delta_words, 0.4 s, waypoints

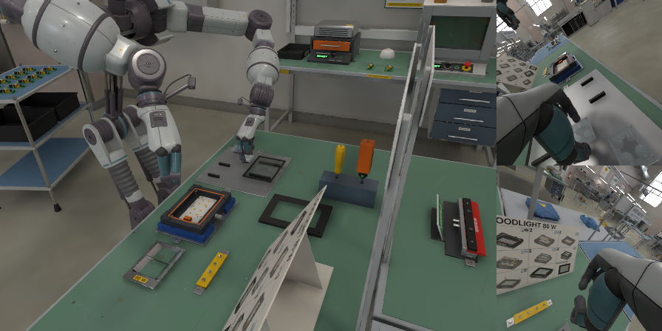R -187 443 690, 1 100 0, 25 -1 -97, 4, tips 25 41 133, 27 76 135, 9 54 93. L -30 718 1281, 0 100 -2, 41 2 91, 28, tips 22 -24 153, 22 -90 154, 9 -54 81. Base. Camera 1550, -2 51 86, 100 3 0

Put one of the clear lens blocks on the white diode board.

R right 0 close 1t500500500i500500500m500500500 L left 6 up 40 near 13 ccw 3 close 15t501494499i501505499m500500500 B500500500
